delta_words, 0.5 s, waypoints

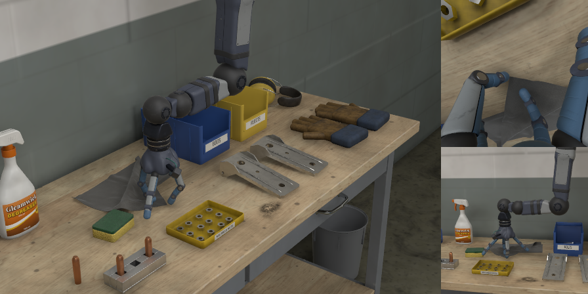R -162 929 1660, 0 100 0, -97 0 24, 32, tips 0 -24 147, 114 0 129, 0 24 146, -113 0 131. Base. Camera 1848, 0 43 90, 100 1 0

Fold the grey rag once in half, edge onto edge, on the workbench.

R left 1 down 6 tipaway 0 close 3t500504500i500500501m501497501r497500497 B500500500
